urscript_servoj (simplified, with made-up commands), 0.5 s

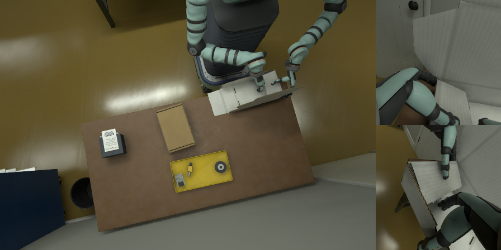R joints 31 14 -47 103 46 -104 68, 393 -3 744, -21 -8 -97, 89 39 -23, 77, tips 13 -3 104, 18 86 105, 3 88 105. L joints 24 40 -47 111 19 -59 135, 472 94 779, 26 -71 -65, -86 -48 18, 75, tips 13 5 104, 17 -80 107, 4 -85 105. Torso joints 236. Base. Camera 706 -438 1975, -13 3 -99, 22 97 0
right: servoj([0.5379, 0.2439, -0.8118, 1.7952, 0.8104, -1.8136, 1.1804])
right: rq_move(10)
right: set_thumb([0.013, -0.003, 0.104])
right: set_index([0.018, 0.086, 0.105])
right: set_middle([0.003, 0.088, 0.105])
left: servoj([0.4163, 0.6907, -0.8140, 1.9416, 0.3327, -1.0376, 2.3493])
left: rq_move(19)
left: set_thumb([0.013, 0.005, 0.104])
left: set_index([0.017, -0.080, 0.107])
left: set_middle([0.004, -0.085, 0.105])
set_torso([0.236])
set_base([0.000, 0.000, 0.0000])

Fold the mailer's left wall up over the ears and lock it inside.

right: servoj([0.5308, 0.2583, -0.7980, 1.7678, 0.8403, -1.7567, 1.1441])
right: rq_move(0)
right: set_thumb([0.012, -0.002, 0.104])
right: set_middle([0.004, 0.097, 0.104])
left: servoj([0.3547, 0.4701, -0.7677, 1.9949, 0.3234, -1.6146, 2.4493])
left: rq_move(73)
left: set_thumb([0.013, -0.010, 0.105])
left: set_index([0.018, -0.076, 0.106])
left: set_middle([0.004, -0.075, 0.105])
